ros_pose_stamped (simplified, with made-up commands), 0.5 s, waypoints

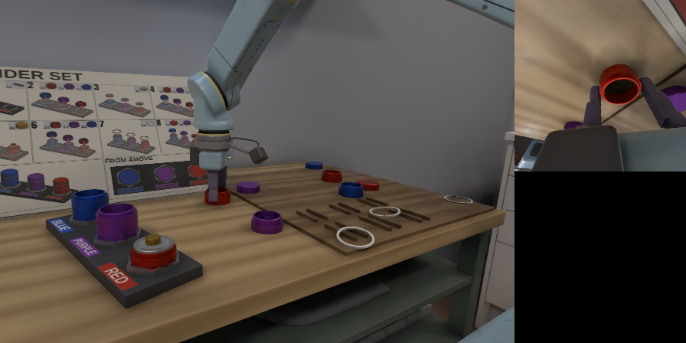R 645 173 23, 0 0 -100, 74 -67 0, 51. Base. Camera 73 430 206, 83 -51 -21, -52 -85 2
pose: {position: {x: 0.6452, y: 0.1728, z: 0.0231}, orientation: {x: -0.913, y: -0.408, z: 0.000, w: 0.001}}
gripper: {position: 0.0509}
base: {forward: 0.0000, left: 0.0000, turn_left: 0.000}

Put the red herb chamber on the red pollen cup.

pose: {position: {x: 0.5887, y: 0.2003, z: 0.0572}, orientation: {x: -0.723, y: -0.690, z: -0.001, w: 0.001}}
gripper: {position: 0.0418}
